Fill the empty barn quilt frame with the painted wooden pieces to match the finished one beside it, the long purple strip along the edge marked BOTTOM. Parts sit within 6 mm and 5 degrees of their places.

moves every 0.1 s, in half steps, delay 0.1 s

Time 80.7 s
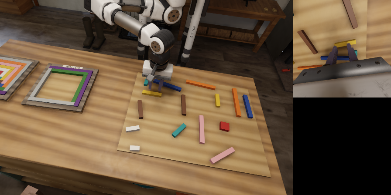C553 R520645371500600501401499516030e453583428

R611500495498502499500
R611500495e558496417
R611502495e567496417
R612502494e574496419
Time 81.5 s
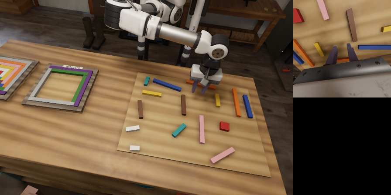C553 R567645369500600500402500518030e483579395

R613502496
R611504495
R611508495
R609514495500502500500
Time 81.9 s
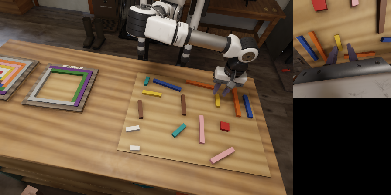C553 R590646368500600500402500519030e504579385

R599520496
R584524496e579524478
R557528497
R530528498
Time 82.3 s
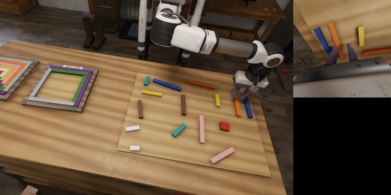C553 R610650367499600500402499519030e522583380

R511516499
hold
R500500500
hold
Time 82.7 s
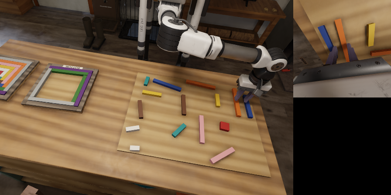C553 R612653367500600500402500519030e523584380

hold
hold
hold
R498500499
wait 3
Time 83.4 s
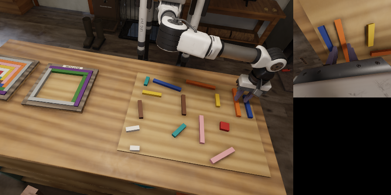C553 R612653367500600500402500519030e522584380

R498500501
R495502503500498500500
R495508503
R495514503500498500500
R497516503
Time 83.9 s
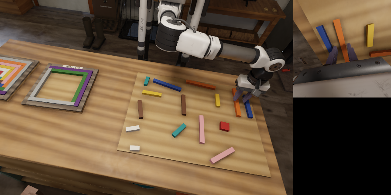C553 R611655367500600500402500518030e522585380

R498516501500498500500
R499514502
R500510500
hold
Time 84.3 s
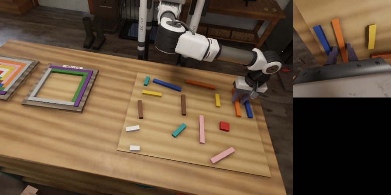C553 R611657368500600500402500517030e521586379

hold
R500500500500500500478
hold
hold
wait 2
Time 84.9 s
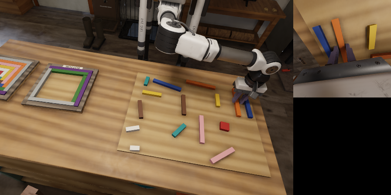C553 R611657368500600500402500517017e521586379

hold
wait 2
R500484500
R494466500
R467452499500492500500
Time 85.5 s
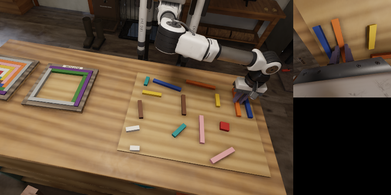C553 R611655368500600500402500517016e521585380

R434450498500484500500
R405460497500478500500
R391474497500476500500
R385486497500474500500
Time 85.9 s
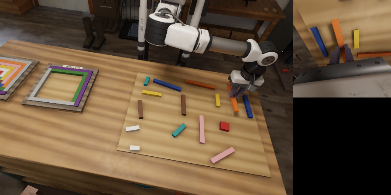C553 R596647367500600500400500505016e504580385

R383490497500472500500
R383494497500472500500
R383498497498472499500
R383500497498474499500
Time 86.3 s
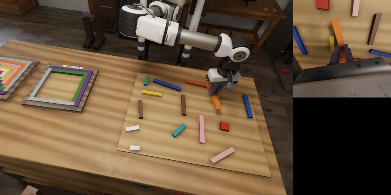C553 R572645367501600499401500486016e482581395

R383500497499474502500e411518567
R385498497499472502500
R385498497500472500500
R383500497500474500500
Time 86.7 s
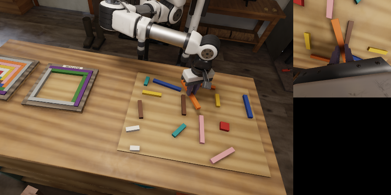C553 R547645366501600499406500466016e464585410

R383500497498474499500
R383500497498472501500
R382500499499472502500
R383500497500472500500
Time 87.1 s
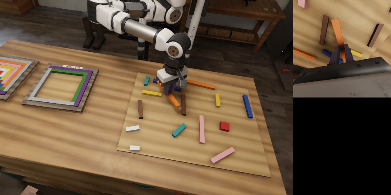C553 R523644365501600498414500449016e451589428

R383498497500472500500
R383498497500472500500
R385498497498474499500
R385500497498474499500
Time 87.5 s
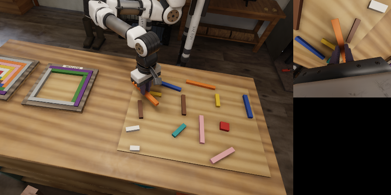C553 R498644365502600499426501433016e445593442

R383500497500472500500
R383500497499472502500
R382500499499472502500
R384500499498472499500
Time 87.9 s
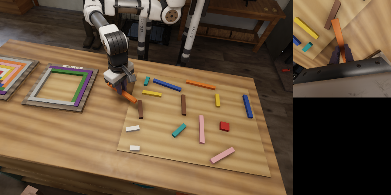C553 R474644364503600498440500420016e442595452

R385500497498472499500
R383500497500472500500
R383500497500472500500
R385500497498472499500
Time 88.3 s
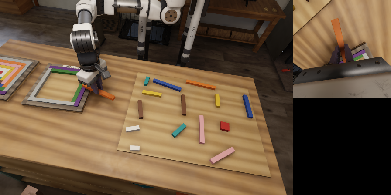C553 R449644363504600499457501409016e442597454

R385502497498472501500
R385506497499474502500
R385510495500474500500
R393516495500474500500
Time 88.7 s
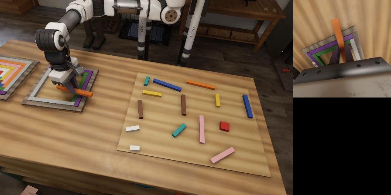C553 R425645363505600499475500403016e442598451

R407520497500478500500
R437524497499486502500
R464524496
R487516496
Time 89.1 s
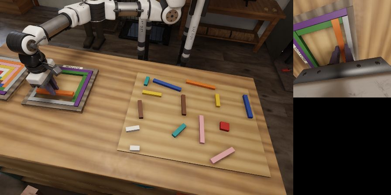C553 R408649363505600500488500401016e444600444

R496506499
hold
hold
hold
R499502496
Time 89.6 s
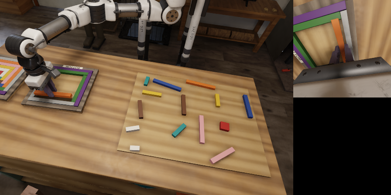C553 R407650362504600500488500401016e444600444

R498504491499498502500
R500506492
R499506496
R498508499
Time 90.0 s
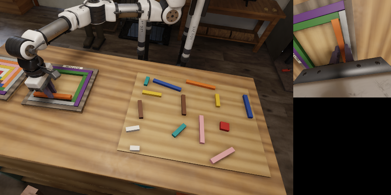C553 R406651361504600500489500401016e444600443

R496508501
R496510501
R496510501
R498510499501500504500
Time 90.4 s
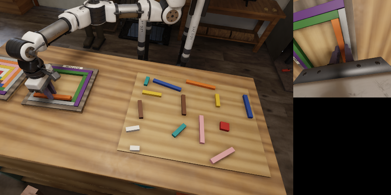C553 R406653361504600500489500401016e444601443

R498510499500500506506
R501508498500500506500
R502508499501500504500
R502504499501500504500
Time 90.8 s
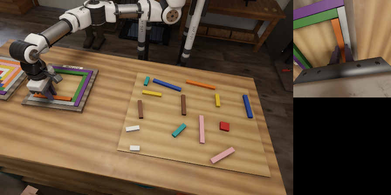C553 R406655361499600500489500401016e444602443

R500502500501500502510
R500500500500500500504
hold
hold
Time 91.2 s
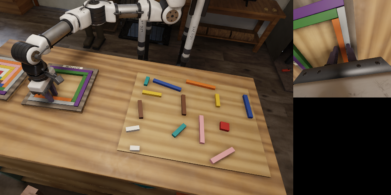C553 R406655361499600500489500401024e444602444

hold
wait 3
R504484501
R512468501500502500510
R537456502
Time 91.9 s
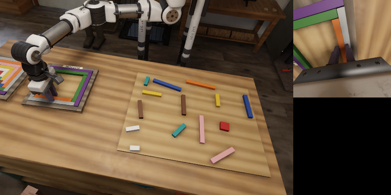C553 R406653361499600500489500401020e444600444

R565458504500502500500
R592466507500502500500e492490535
R606476508e493496533
R614486509500502500500e494498528
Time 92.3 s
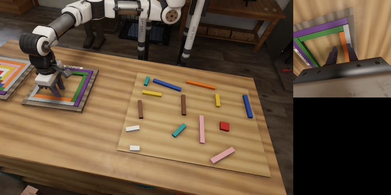C553 R421646362498600500488500401030e442597451

R616492509501504498500
R616496509501504498500
R614498509
R614500507501502498500
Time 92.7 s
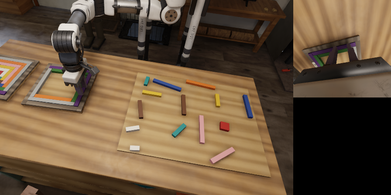C553 R445644364499600500485500401030e442597454

R614500507501504498500
R616502507
R614502507500504500500
R614500509
